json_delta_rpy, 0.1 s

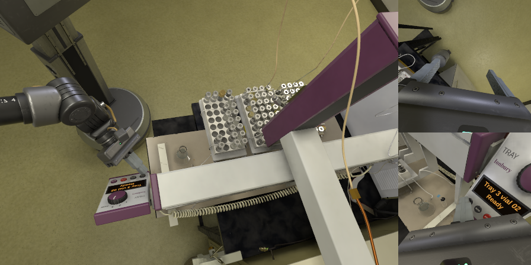R 652 -284 1138, 81 -13 -57, 9 -94 34, 0. L 497 538 1287, 0 0 -100, 0 100 0, 110. Camera 794 -339 1769, -10 37 -92, 83 54 12

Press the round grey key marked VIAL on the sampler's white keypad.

{"right": {"position": {"x": -11.0, "y": 10.5, "z": 11.5}, "grip": 0.14}, "left": {"position": {"x": 0.1, "y": -0.5, "z": 0.2}}}
